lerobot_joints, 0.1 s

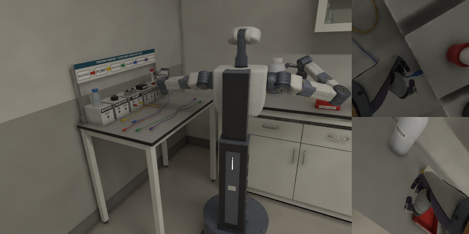R joints 44 64 -23 118 -120 89 -145, 522 -343 1063, 0 0 -100, 100 0 0, 13, tips 17 27 106, 17 67 108, 6 43 74, -10 40 66, -22 39 60. L joints 49 75 -38 61 -110 79 -21, 538 725 975, 78 11 -62, 63 -14 76, 13, tips 17 -27 106, 18 -67 108, 6 -44 74, -10 -40 66, -22 -39 59. Torso joints 703. Base. Camera -1359 -176 1546, 86 37 -37, 37 -93 -6
{"right_j1.pos": 44.2, "right_j2.pos": 64.2, "right_j3.pos": -23.4, "right_j4.pos": 117.7, "right_j5.pos": -119.6, "right_j6.pos": 89.3, "right_j7.pos": -145.1, "right_grip.pos": 13, "right_thumb_x.pos": 16.9, "right_thumb_y.pos": 27.2, "right_thumb_z.pos": 106.3, "right_index_x.pos": 17.3, "right_index_y.pos": 66.6, "right_index_z.pos": 107.5, "right_middle_x.pos": 6.0, "right_middle_y.pos": 43.2, "right_middle_z.pos": 74.3, "right_ring_x.pos": -10.0, "right_ring_y.pos": 40.2, "right_ring_z.pos": 66.3, "right_little_x.pos": -21.6, "right_little_y.pos": 39.0, "right_little_z.pos": 59.9, "left_j1.pos": 49.3, "left_j2.pos": 74.6, "left_j3.pos": -38.4, "left_j4.pos": 60.7, "left_j5.pos": -109.6, "left_j6.pos": 78.8, "left_j7.pos": -20.7, "left_grip.pos": 14, "left_thumb_x.pos": 16.9, "left_thumb_y.pos": -27.0, "left_thumb_z.pos": 106.4, "left_index_x.pos": 17.6, "left_index_y.pos": -66.8, "left_index_z.pos": 107.6, "left_middle_x.pos": 6.2, "left_middle_y.pos": -43.6, "left_middle_z.pos": 73.9, "left_ring_x.pos": -9.8, "left_ring_y.pos": -40.3, "left_ring_z.pos": 65.7, "left_little_x.pos": -21.6, "left_little_y.pos": -39.3, "left_little_z.pos": 59.2, "t1.pos": 703.3, "forward.pos": 0.0, "left.pos": 0.0, "turn_left.pos": 0.0}

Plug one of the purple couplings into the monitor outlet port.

{"right_j1.pos": 44.2, "right_j2.pos": 64.1, "right_j3.pos": -23.5, "right_j4.pos": 117.6, "right_j5.pos": -119.6, "right_j6.pos": 89.3, "right_j7.pos": -145.2, "right_grip.pos": 13, "right_thumb_x.pos": 17.0, "right_thumb_y.pos": 27.0, "right_thumb_z.pos": 106.3, "right_index_x.pos": 16.8, "right_index_y.pos": 66.6, "right_index_z.pos": 107.5, "right_middle_x.pos": 6.0, "right_middle_y.pos": 43.3, "right_middle_z.pos": 74.5, "right_ring_x.pos": -10.1, "right_ring_y.pos": 40.2, "right_ring_z.pos": 66.4, "right_little_x.pos": -21.3, "right_little_y.pos": 38.8, "right_little_z.pos": 60.3, "left_j1.pos": 45.9, "left_j2.pos": 80.8, "left_j3.pos": -37.6, "left_j4.pos": 74.3, "left_j5.pos": -105.9, "left_j6.pos": 81.1, "left_j7.pos": -11.7, "left_grip.pos": 14, "left_thumb_x.pos": 16.9, "left_thumb_y.pos": -26.9, "left_thumb_z.pos": 106.4, "left_index_x.pos": 17.5, "left_index_y.pos": -67.4, "left_index_z.pos": 107.6, "left_middle_x.pos": 6.2, "left_middle_y.pos": -43.7, "left_middle_z.pos": 73.8, "left_ring_x.pos": -9.8, "left_ring_y.pos": -40.3, "left_ring_z.pos": 65.8, "left_little_x.pos": -21.4, "left_little_y.pos": -39.2, "left_little_z.pos": 59.2, "t1.pos": 703.3, "forward.pos": 0.0, "left.pos": 0.0, "turn_left.pos": 0.0}
